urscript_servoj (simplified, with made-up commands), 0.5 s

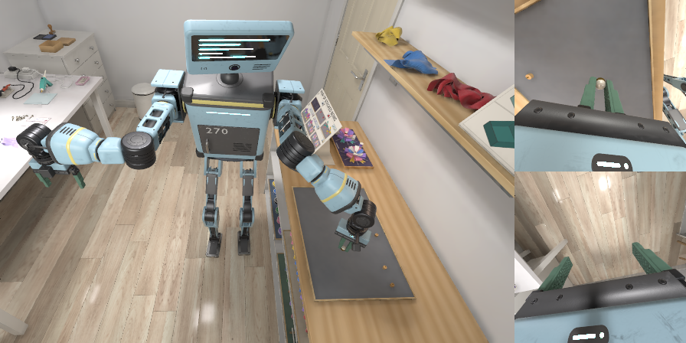R joints 108 -2 85 98 91 95 84, 376 -580 226, 0 0 -100, 0 100 0, 110. L joints 118 -7 121 78 -105 -63 85, 522 470 103, 0 -1 -100, -50 -86 0, 17. Torso joints 459. Base. Camera 1035 61 969, -72 6 -69, 1 100 8
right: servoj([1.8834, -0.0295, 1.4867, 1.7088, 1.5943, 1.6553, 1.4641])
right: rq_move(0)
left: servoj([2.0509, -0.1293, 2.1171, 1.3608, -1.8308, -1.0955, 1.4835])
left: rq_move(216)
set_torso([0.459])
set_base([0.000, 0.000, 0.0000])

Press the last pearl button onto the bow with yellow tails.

right: servoj([1.8853, -0.0295, 1.4852, 1.7099, 1.5934, 1.6563, 1.4633])
left: servoj([2.1044, 0.0115, 2.1135, 1.5884, -1.7773, -1.0373, 1.1248])
left: rq_move(255)
